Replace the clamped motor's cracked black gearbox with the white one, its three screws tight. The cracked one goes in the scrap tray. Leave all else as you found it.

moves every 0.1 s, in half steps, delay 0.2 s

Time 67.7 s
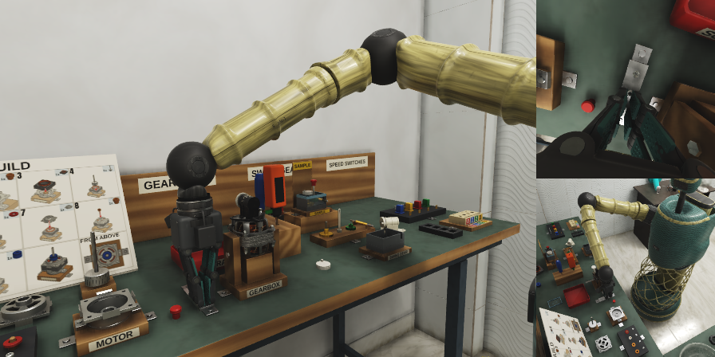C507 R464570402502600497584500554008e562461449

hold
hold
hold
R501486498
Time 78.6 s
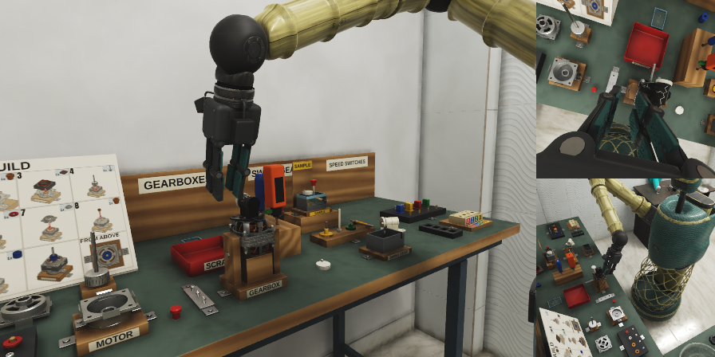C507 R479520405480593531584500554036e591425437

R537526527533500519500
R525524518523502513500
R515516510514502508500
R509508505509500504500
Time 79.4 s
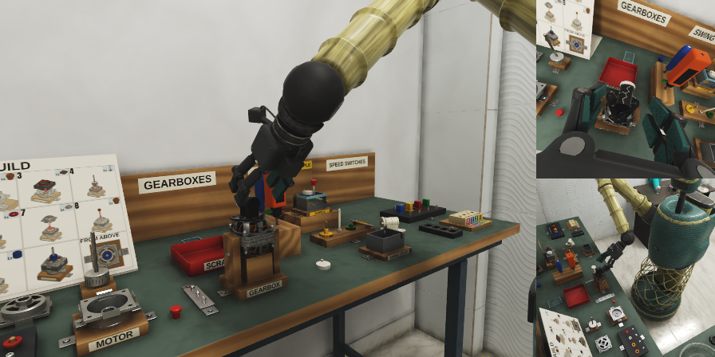C507 R491525414460568562584500554070e597419433

R498506506500500500480
R490514513
R486524520
R484528524
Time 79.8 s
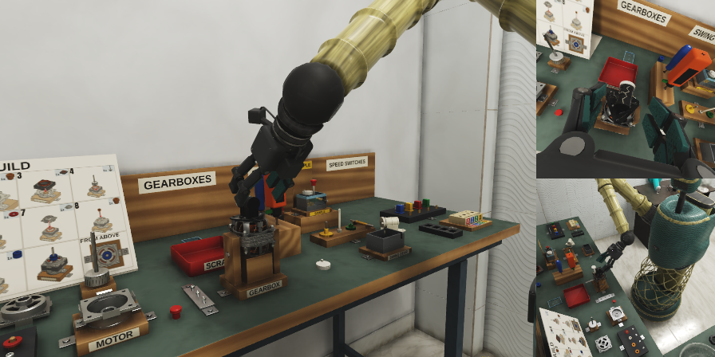C507 R491526414461568562584500554066e597419434

R488524521
R490516515
R495508509
hold
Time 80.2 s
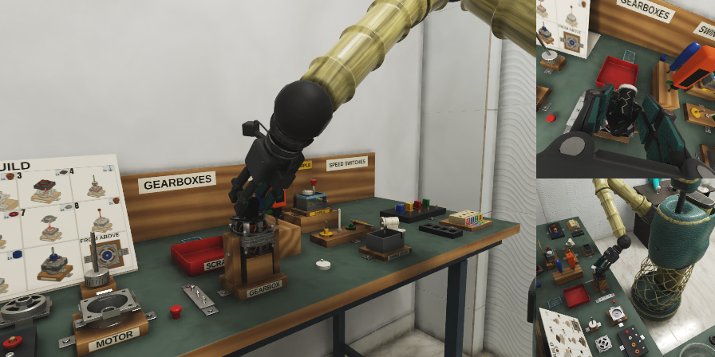C507 R488531419461568562584500554050e593423436

R500500500
R500500500500500500460
R498500499500500500460
R501500498500500500460
R501500498
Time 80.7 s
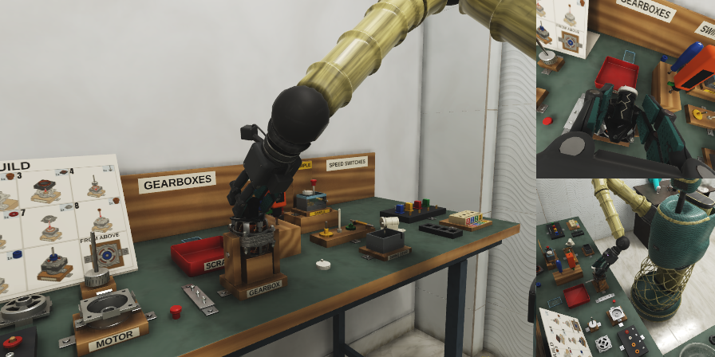C507 R487533421461568562584500554050e593424437

hold
R500500500500500500460
R500500500500500500471
hold
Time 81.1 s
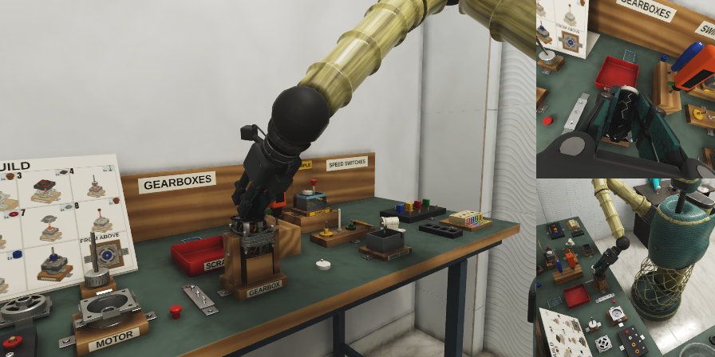C507 R487533420461568562584500554029e593424437

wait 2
R498480499
R497462501
R492452510500506500500
R481454522502514501500
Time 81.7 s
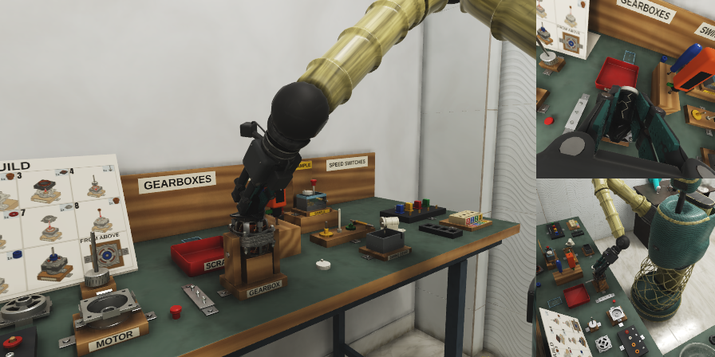C507 R487530420461569561584500554029e594423437

R460462547502526501500
R444470566500538500500
R435482578500544500500
R433500579502544501500
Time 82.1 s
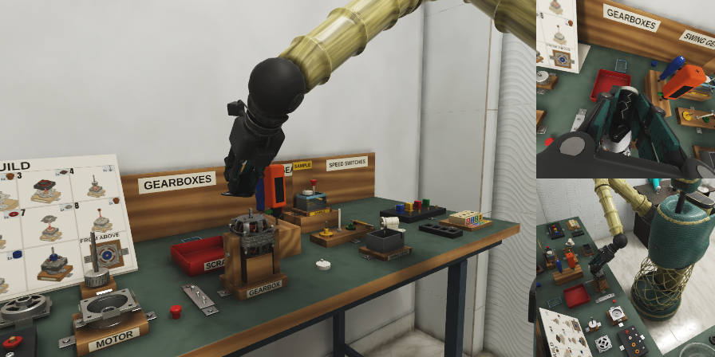C507 R481521428470568567591500541028e593420433

R437532572502540501500
R447566563502536501500
R459590550502528501500
R468602539503522499500
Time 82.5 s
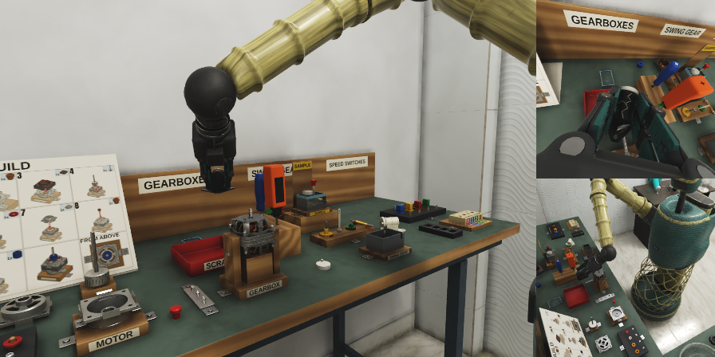C507 R467524444493569572600500510028e575424430

R476596529502516501500
R480588524502514501500
R485572518500510500500
R489556513500508500500
